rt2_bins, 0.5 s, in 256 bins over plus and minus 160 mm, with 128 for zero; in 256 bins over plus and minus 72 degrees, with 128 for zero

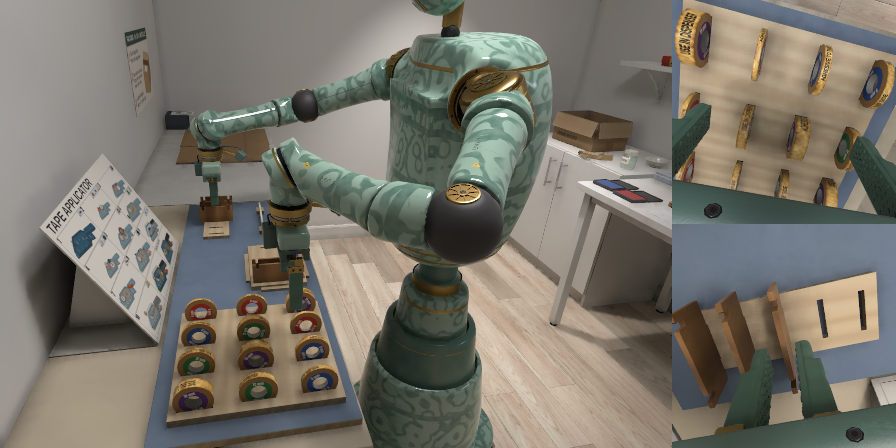R 574 -305 96, 0 -1 -100, -5 100 -1, 20. L 399 276 170, 0 0 -100, -6 100 0, 110. Base. Camera 448 948 602, -16 -89 -43, -99 17 4

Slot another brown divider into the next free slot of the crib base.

0 128 128 106 129 128 127 209 128 128 128 128 128 128 0 128 128 128
